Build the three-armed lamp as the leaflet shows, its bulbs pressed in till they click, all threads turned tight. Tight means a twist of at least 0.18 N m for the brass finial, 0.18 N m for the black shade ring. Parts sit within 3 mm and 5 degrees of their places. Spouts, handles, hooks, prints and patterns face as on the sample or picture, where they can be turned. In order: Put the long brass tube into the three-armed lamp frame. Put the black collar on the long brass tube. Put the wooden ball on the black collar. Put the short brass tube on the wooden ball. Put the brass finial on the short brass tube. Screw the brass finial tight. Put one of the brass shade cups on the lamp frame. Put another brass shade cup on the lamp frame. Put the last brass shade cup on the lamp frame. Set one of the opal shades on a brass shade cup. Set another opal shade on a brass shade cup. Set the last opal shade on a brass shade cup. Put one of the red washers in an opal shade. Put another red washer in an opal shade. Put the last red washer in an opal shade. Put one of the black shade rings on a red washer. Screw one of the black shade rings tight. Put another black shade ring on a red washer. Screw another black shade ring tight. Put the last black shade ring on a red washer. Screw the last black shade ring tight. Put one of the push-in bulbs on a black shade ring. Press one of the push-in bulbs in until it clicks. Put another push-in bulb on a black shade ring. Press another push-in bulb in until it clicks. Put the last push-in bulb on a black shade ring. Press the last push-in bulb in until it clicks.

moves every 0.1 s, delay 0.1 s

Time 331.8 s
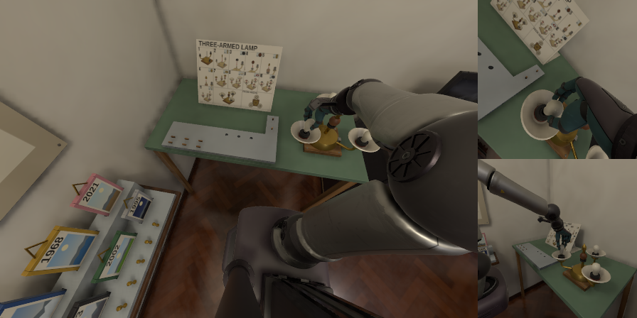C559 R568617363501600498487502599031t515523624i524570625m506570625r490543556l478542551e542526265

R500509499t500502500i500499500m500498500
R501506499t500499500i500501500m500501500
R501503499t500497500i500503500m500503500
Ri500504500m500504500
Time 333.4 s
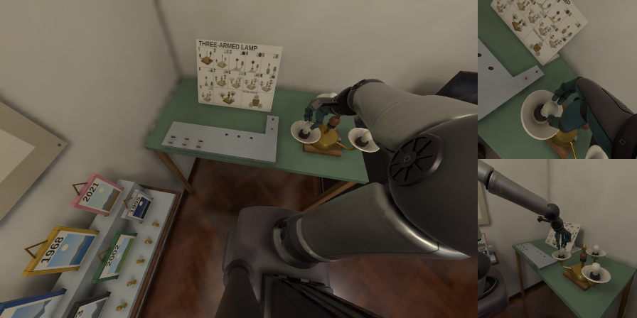C559 R568615362500600500487500599027t516525624i524568625m507567625r490540566l479539560e542526263

Rt499505500i500495500m500495500
Rt500505500i500495500m500495500
Rt500505500i500495500m500495500
Rt500505500i500495500m500495500
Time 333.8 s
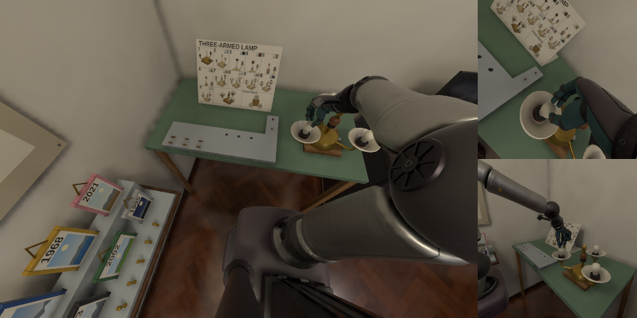C559 R568614362500600500487500599016t515530625i524561626m507561625r490540566l479539560e541526263

R500502499t500505500m500497500
R500504499t500505499i499497499m500497499r500500499
R500506499t502517494i498491497m499492496r500500498l500500498
R500507500t500501500i500499500m500501500r500501500l500500499
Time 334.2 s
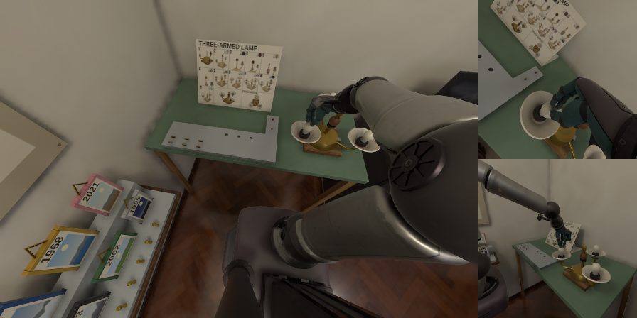C559 R568614362500600500487500599005t515536624i524557625m507556625r490540566l479539560e541526263

R501509499i501502501l500500501
R501511499t499494502r500500501l500500501
R501513499t499496502i500502501m500505504
R501515499t500497501m500507505
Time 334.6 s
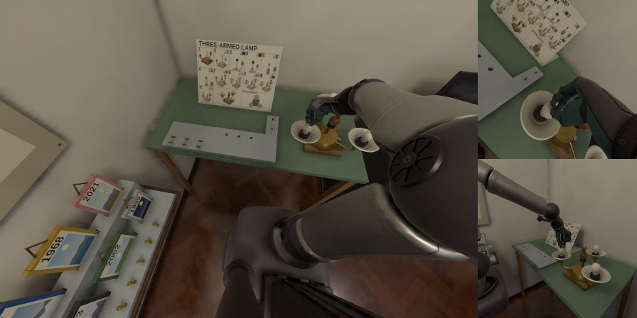C559 R568615363500600500487500599001t515538624i524556626m506552622r490540566l479539560e542526264

R500516498t500498501m501508506
R500516498m501510506
Ri500500499m501511506
R500516498i500499499m501512507
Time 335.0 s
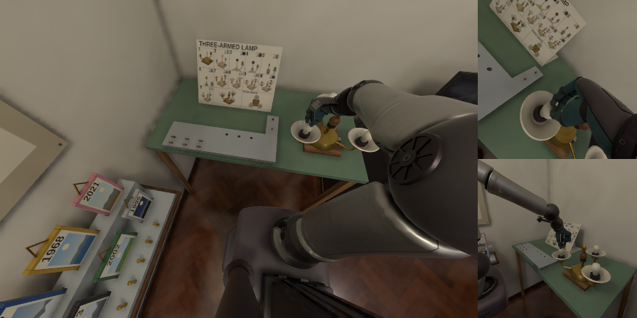C559 R569616363501600501488499599003t515536625i524558626m506551621r490540566l479539560e542526265

Rm501513508
Rm501514509
Ri499498499m501516509
Rt500500499m501517510
R501514498i499498499m501518510
R501503498t500501500m501520511
R504490498t500494500i500505500m501529510
R515475499t500479500i500519500m500545506
R528462502t500473500i500528501m499555499
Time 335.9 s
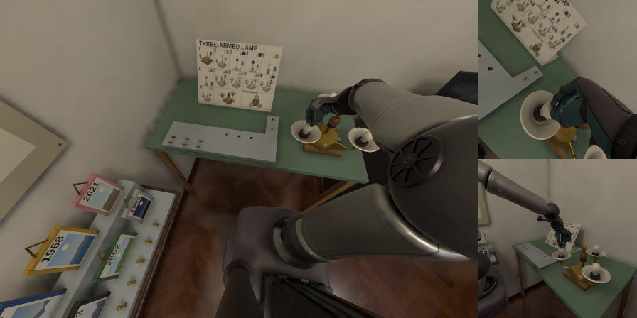C559 R569614363500600500487500599006t515535624i523557625m506555625r490540566l479539560e542526263

R539453502t500479500i500522500m499515495
R544452501m500493497
R547454501500499500500t500497500m501483499
R549456502
